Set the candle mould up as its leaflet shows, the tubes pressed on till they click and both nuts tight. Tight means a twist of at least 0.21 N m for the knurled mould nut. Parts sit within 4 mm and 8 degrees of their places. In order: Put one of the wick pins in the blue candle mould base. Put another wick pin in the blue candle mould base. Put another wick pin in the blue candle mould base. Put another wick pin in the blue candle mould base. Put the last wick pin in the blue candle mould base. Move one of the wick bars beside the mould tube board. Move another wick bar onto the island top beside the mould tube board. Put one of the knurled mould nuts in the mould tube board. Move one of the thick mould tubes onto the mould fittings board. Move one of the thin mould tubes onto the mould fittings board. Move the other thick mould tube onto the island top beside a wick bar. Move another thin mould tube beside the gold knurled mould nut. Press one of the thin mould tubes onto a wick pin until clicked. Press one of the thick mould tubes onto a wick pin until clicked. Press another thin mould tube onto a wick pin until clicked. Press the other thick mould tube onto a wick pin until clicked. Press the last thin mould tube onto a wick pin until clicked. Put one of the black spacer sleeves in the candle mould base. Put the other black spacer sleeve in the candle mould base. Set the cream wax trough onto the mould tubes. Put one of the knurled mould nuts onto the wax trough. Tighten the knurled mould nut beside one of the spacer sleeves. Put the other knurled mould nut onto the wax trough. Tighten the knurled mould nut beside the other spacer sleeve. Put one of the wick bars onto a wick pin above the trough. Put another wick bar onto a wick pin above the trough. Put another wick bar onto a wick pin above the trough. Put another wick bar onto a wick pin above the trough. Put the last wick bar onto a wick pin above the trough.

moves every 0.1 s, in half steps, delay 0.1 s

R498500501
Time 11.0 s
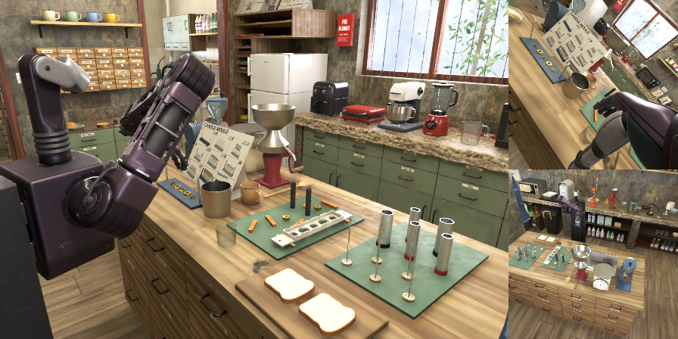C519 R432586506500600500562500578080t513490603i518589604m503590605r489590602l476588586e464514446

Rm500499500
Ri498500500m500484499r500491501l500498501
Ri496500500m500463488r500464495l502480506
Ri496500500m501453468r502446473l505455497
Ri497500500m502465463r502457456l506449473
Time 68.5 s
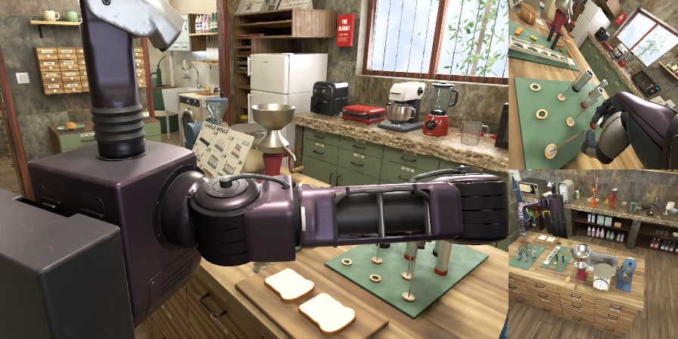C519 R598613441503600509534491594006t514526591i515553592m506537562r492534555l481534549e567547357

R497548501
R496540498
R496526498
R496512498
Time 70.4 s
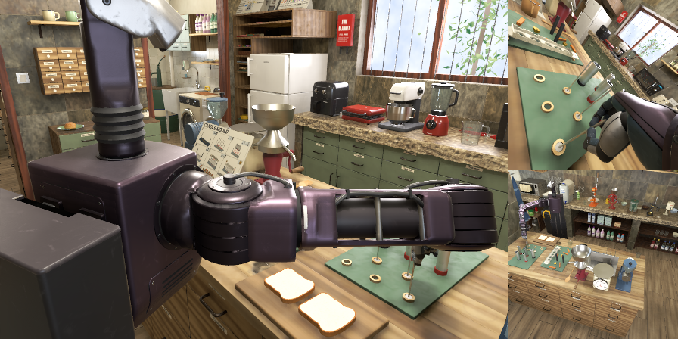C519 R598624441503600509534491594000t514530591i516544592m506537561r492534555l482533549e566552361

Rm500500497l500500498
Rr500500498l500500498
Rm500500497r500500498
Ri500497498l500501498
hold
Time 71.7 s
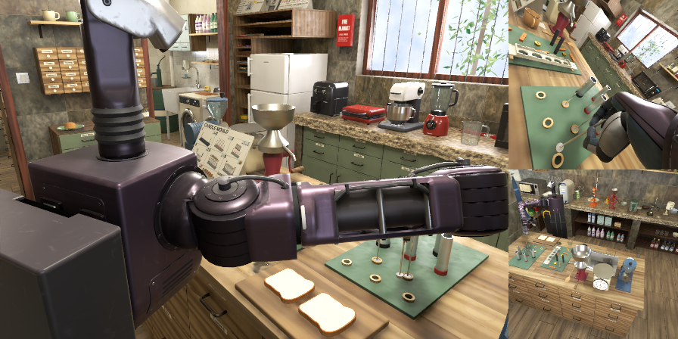C519 R589607444503600508534491594000t515531590i516544591m506537556r492535550l482534545e566543357

R384448542
R386448543e493470539
R384448542500500500500e489466551
R382448541e485464558
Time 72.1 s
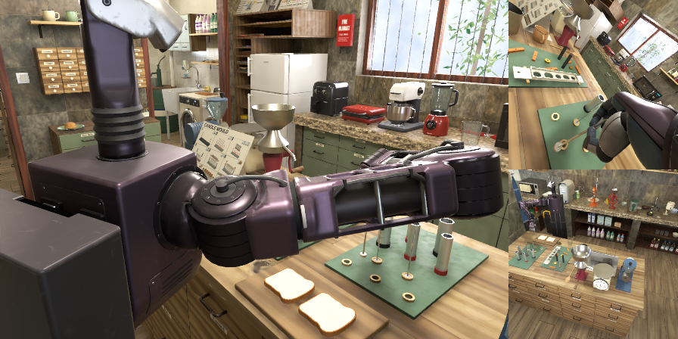C519 R567597453504600508534491594000t515531590i516544591m506537556r492535550l482534545e565539362

R385450541e481464560
R391452539e477466565
R400456535e473466563
R417464528e474470552
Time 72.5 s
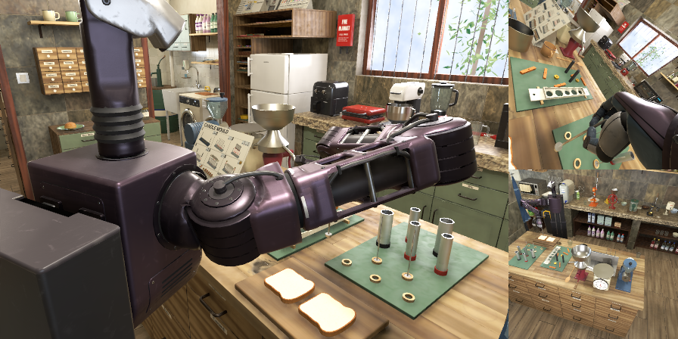C519 R546587461504600508534491594000t515531590i516544591m506537556r492535550l482534545e562531374

R437472521
R465484511
hold
hold
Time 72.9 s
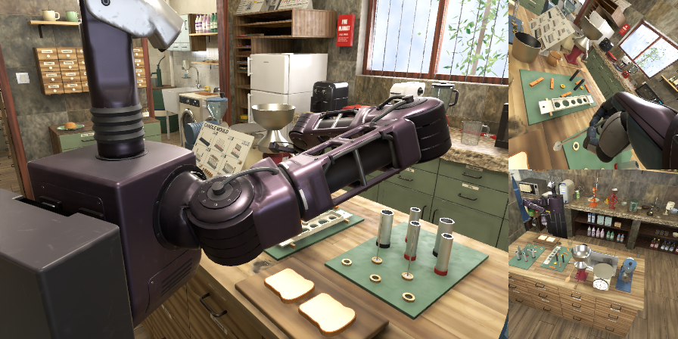C519 R533581465504600508534491594000t515531590i516544591m506537556r492535550l482534545e558527382

hold
hold
hold
hold
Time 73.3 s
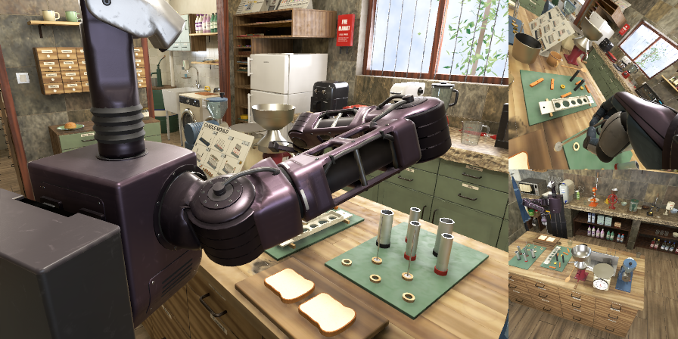C519 R533581465504600508534491594000t515531590i516544591m506537556r492535550l482534545e558527382

B501503500
B504507500
B507513500
B509519500
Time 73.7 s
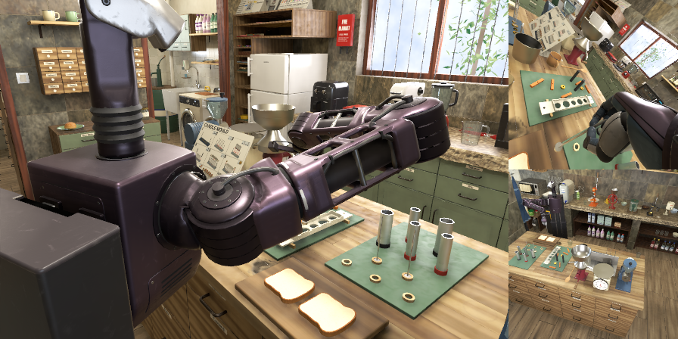C519 R533581466503600508534491594000t515531590i516544591m506537556r492535550l482534545e557527384

B511524500
B514529500
R496498500500502500500 B517534500
B518539500
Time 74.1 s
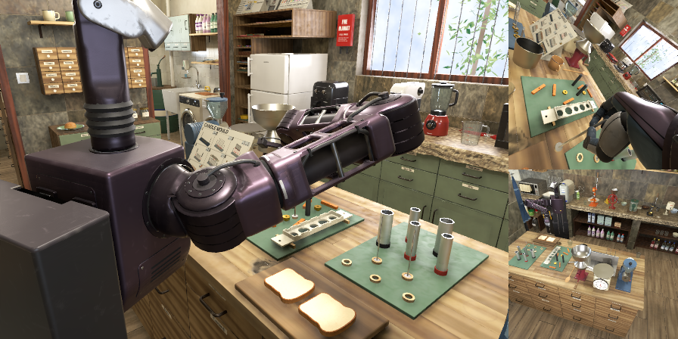C519 R526581475504600508534491594000t515531590i516544591m506537556r492535550l482534545e550527393

R496500503 B520543500
B523548500
B525551501
B526555501
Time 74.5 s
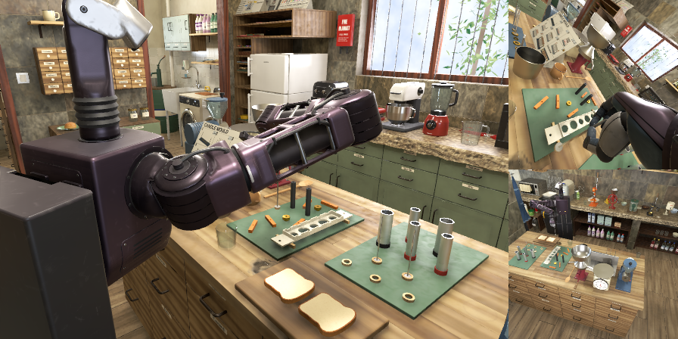C519 R514581492504600508535491593000t515531590i516544591m506537556r492535550l482534545e539527409

B528557500
B529560500
B530563500
B531565500
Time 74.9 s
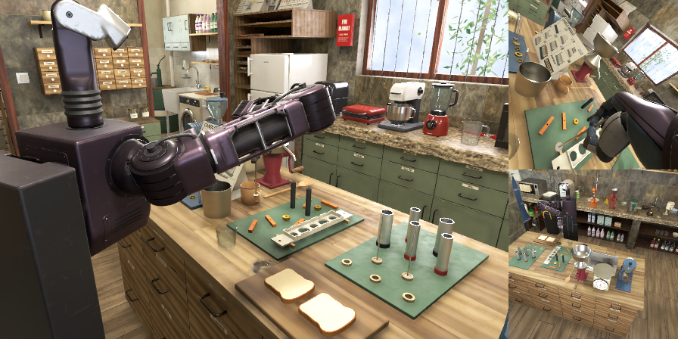C519 R496581517503600508535491593000t515531590i516544591m506537556r492535550l482534545e518527437

B532566500
B533567500
B533568500
B533568500
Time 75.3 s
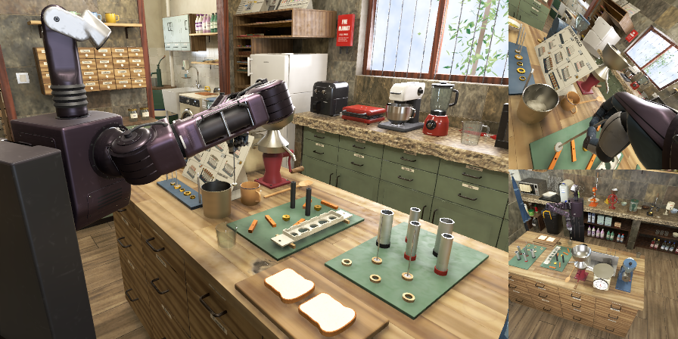C519 R480581539504600508535491593000t515531590i516544591m506537556r492535550l482534545e505527456

B532567501
B532567501
B531565500
B531564500
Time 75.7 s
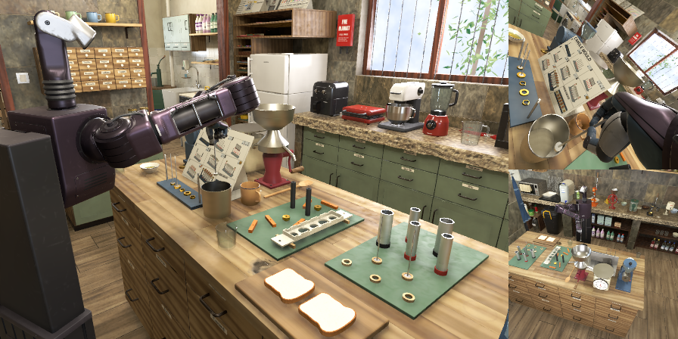C519 R461581566504600508535491593000t515531590i516544591m506537556r492535550l482534545e486527483

B530562500
B529559500
B527555500
B525553500
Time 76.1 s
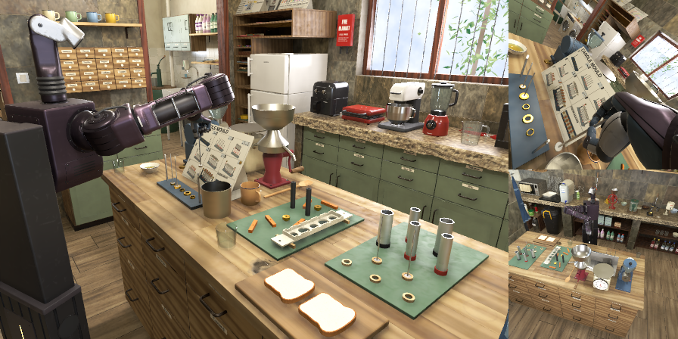C519 R444581590504600508535491593000t515531590i516544591m506537556r492535550l482534545e469527506

B523548500
B521544500
B519540501
B517535500
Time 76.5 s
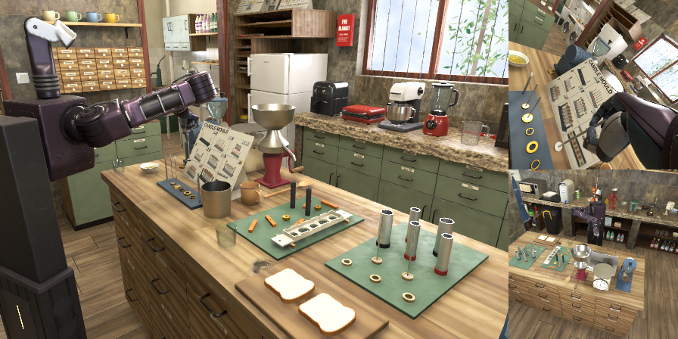C519 R430581608504600508535491593000t515531590i516544591m506537556r492535550l482534545e456527525

B515530500
B512526500
B509520500
B507515500
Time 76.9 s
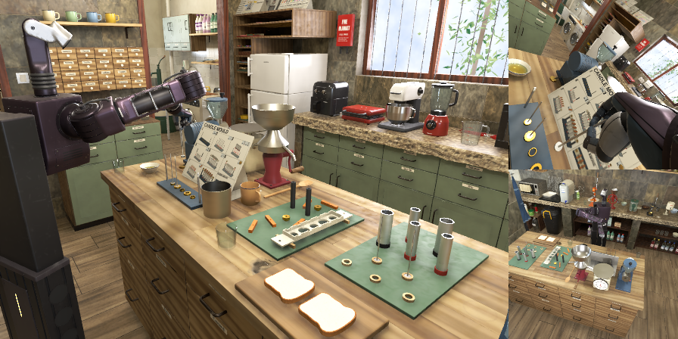C519 R422581621504600508535491593000t515531590i516544591m506537556r492535550l482534545e447527537

B505509500
hold
hold
hold
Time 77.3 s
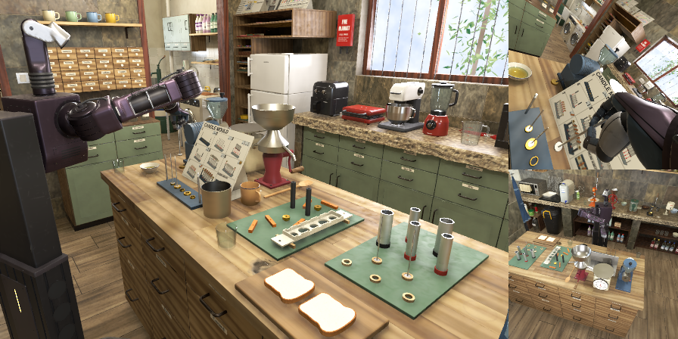C519 R419581625504600508535491593000t515531590i516544591m506537556r492535550l482534545e444527541

hold
hold
hold
hold
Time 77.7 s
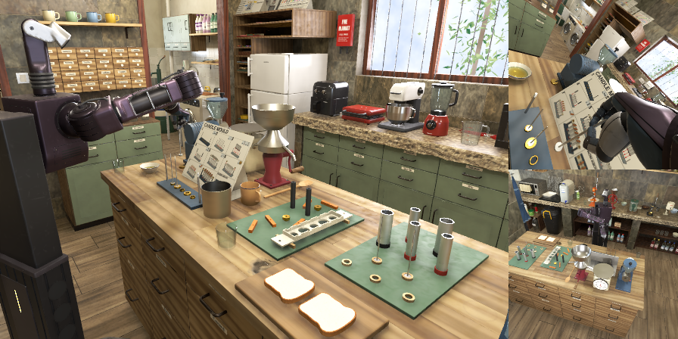C519 R419581624503600508535491593000t515531590i516544591m506537556r492535550l482534545e444527541

hold
hold
R496528500
R494562499
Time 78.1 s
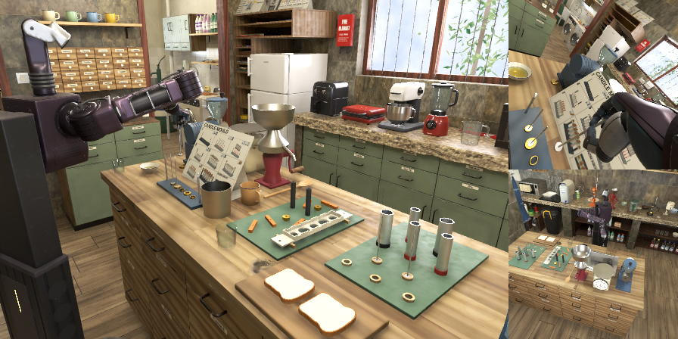C519 R419581624503600508535491593000t515531590i516544591m506537556r492535550l482534545e444527541

R492598498
R492616498e504562522
R492626498e500568525
R492618498
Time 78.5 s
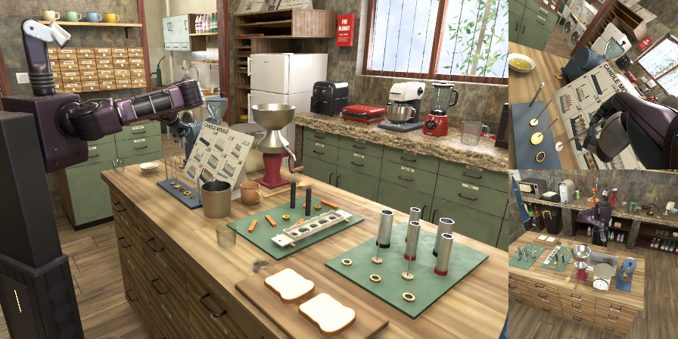C519 R418598624503600508535491593000t515531590i516544591m506537556r492535550l482534545e445536545

R495596497502500501500
R495568497
R496536498
R496516500
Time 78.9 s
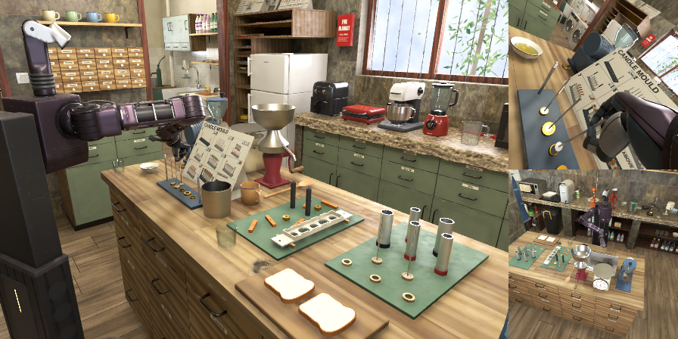C519 R418617624503600508535491593000t515531590i516544591m506537556r492535550l482534545e445548548

hold
hold
hold
hold
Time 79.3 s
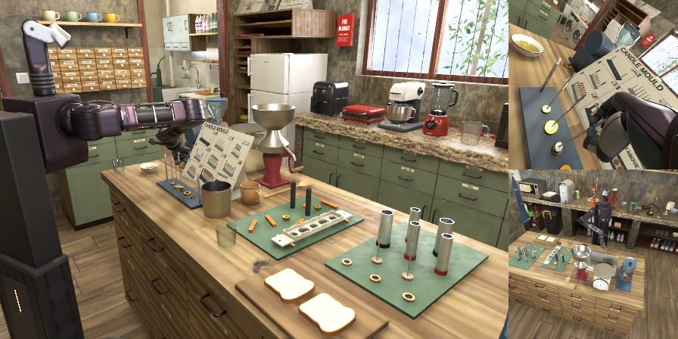C519 R417620624503600509535491593000t515531590i516544591m506537556r492535550l482534545e445550548

hold
hold
R499500497
R502502496
hold
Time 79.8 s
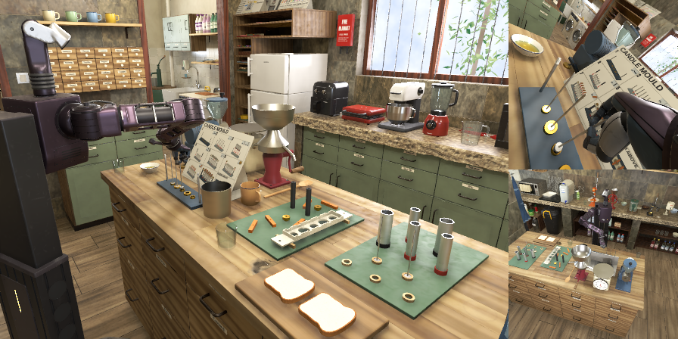C519 R418620624503600509535491593000t515531590i516544591m506537556r492535550l482534545e445550548

hold
hold
hold
hold
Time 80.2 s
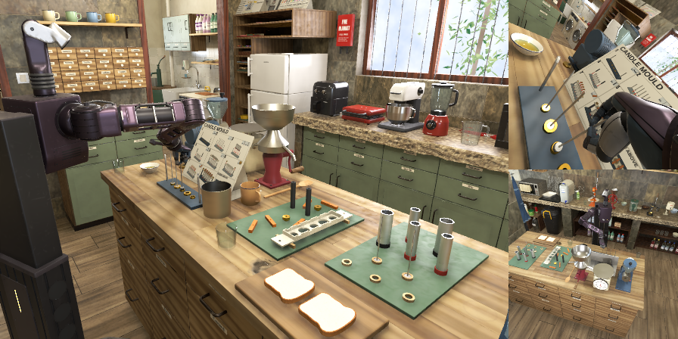C519 R418620624503600509535491593000t515531590i516544591m506537556r492535550l482534545e445550548

hold
hold
R497500501
R497502501
R496504500
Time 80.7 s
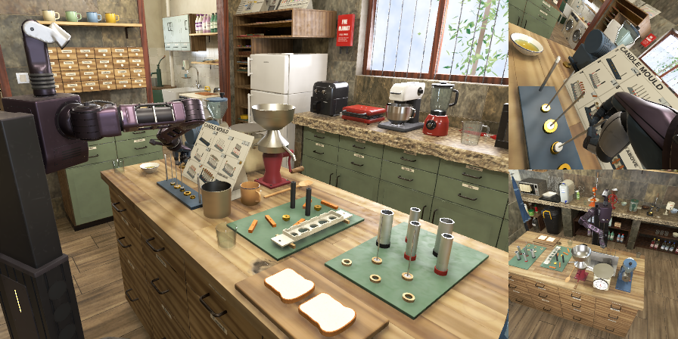C519 R418620624503600509535491593000t515531590i516544591m506537556r492535550l482534545e445550548

R496502500
R496502500
hold
R498502499
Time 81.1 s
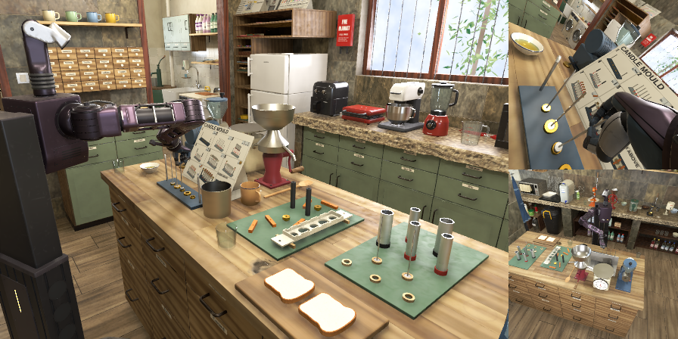C519 R418621624503600509535491593000t515531590i516544591m506537556r492535550l482534545e445550548

R498502499
R498502499
R496502498
R496502500
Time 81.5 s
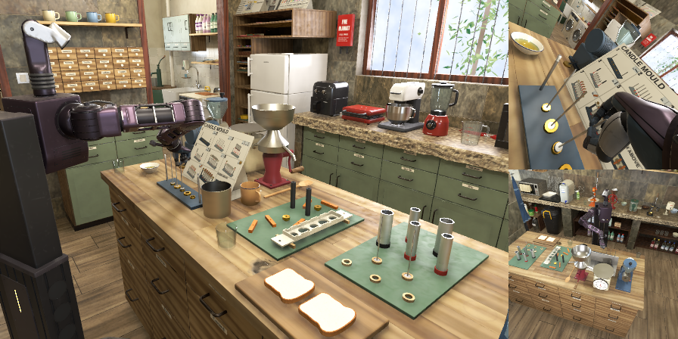C519 R418621624503600509535491593000t515531590i516544591m506537556r492535550l482534545e445551548

R496502500
R498504499
R498504499
R498504499
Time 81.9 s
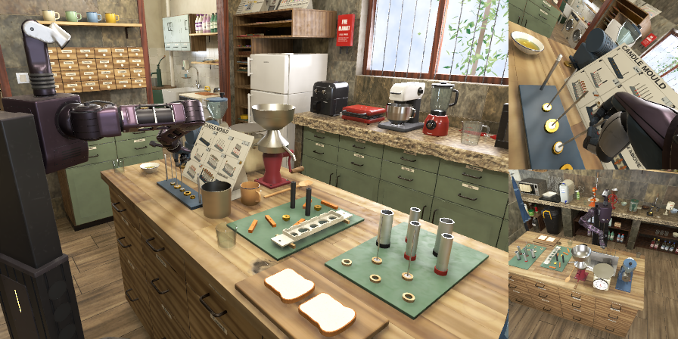C519 R418622624503600509534491593000t515531590i516544591m506537556r492535550l482534545e445551548

hold
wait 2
Rt500501500i500498499
R496496498t500500499i500499500
R496494498t500498500i500502500
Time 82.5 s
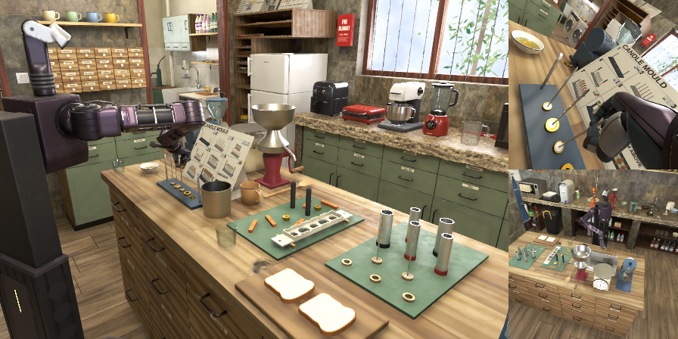C519 R418623624503600509535491593000t515531590i516544591m506537556r492535550l482534545e445552548

R498490499t500496500i500505500
R497476501t500493501i499509499m500500502r500500501l500500501e503480499
R497456501t500495500i499508500m500500504r500500503l501499502
R496434500498500499500t500499500i499505500m500500505l500499503
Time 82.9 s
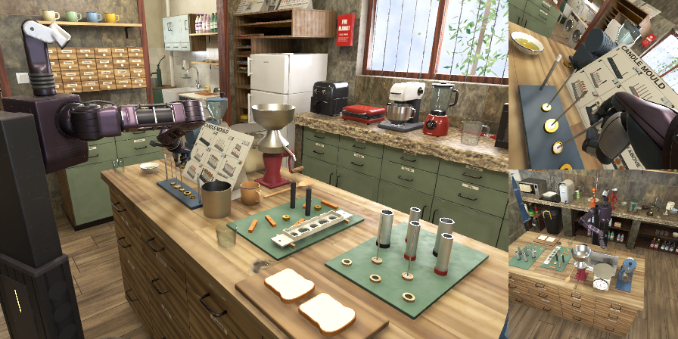C519 R418621624503600509535491593003t514527590i516548591m506537556r492535550l482534545e445550548

R496424498496500500500r500500503l500500502
R498440499489500503500m500500503l500500501e496450498
R499466502484500505500r500500502l500500501e491460509
R498486504486500504500l500500501
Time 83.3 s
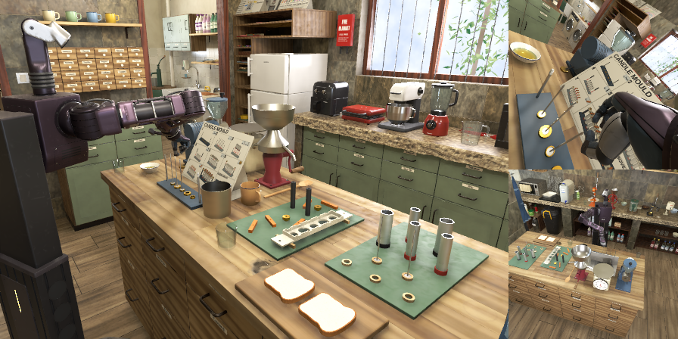C519 R418608624502600506535494594007t514526590i515553591m506537561r492535554l482534548e445541547

Rl500500501
Rr500499501
hold
Rl500500501
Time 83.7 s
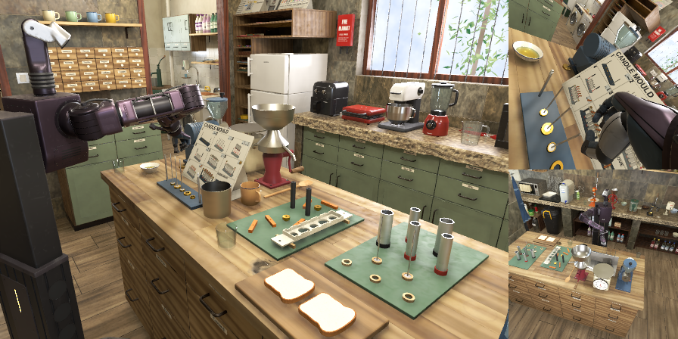C519 R418607624500600500535500594007t514526590i515553591m506537562r492534555l482534549e444538548

R496500498l501499501
hold
B499497500
B496492500
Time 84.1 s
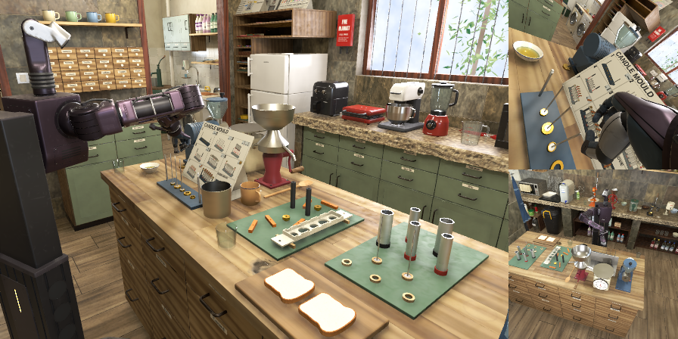C519 R418607624500600500535500594007t514526590i515553591m506537562r492534556l482533550e444539548

B493485500
B490479500
B487473500
B484468500
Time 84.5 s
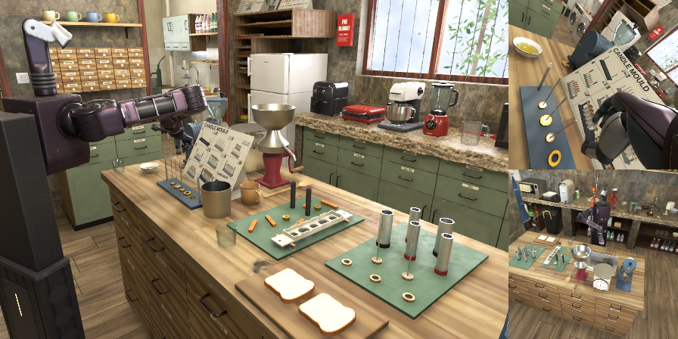C519 R422607618500600500535500594007t514526590i515553591m506537562r492534556l482533550e448539543

B481463500
B479459500
B477454500
B476449500
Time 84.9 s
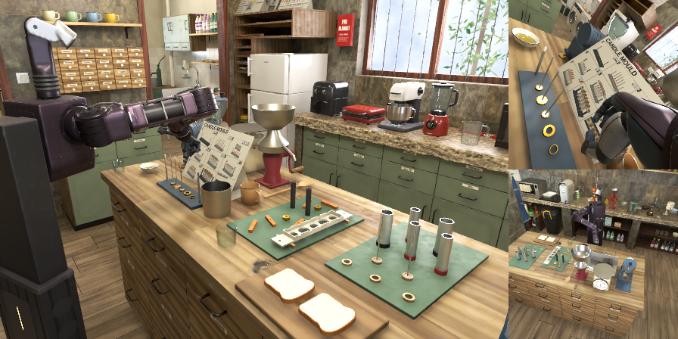C519 R433607603500600500535500594007t514526590i515553591m506537562r492534556l482533550e457539529

B474446500
B472443500
B470440500
B470439500
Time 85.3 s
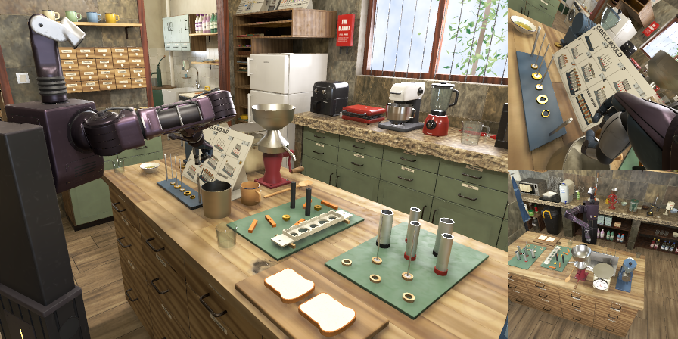C519 R448607581500600500535500594007t514526590i515553591m506537562r492534556l482533550e472539508

B470438500
B469436500
B469436500
B468436500
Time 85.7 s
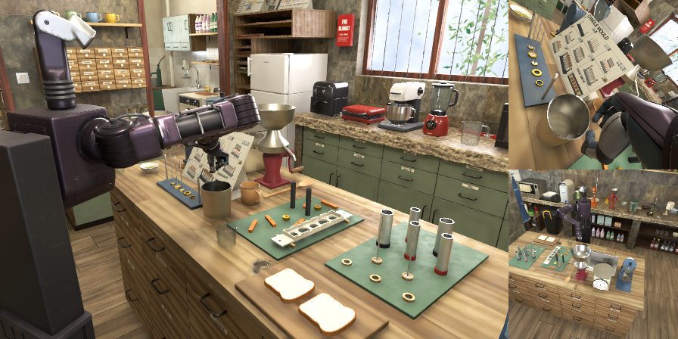C519 R465607557500600500535500594007t514526590i515553591m506537562r492534556l482533550e489539484

B469437500
B470439500
B471441500
B473444500
